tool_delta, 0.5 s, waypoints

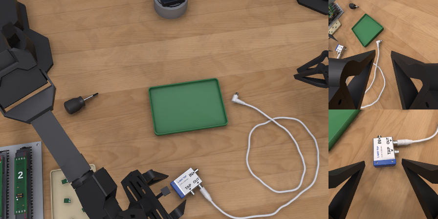R 20 828 129, 55 73 40, 59 0 -81, 66. L 320 732 382, -74 66 12, 49 41 77, 28. Camera 863, 0 93 37, 100 0 0

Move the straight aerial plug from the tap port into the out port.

R528501424499501500499 L500500500501500500499
